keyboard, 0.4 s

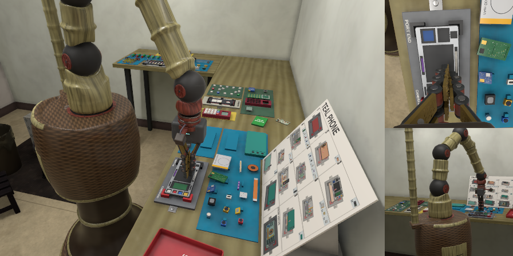R -2 525 628, 0 100 0, 97 0 -24, 0. Camera 577, 1 51 86, 100 -2 0

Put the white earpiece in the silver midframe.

> d76 r2 s39 e1 z21
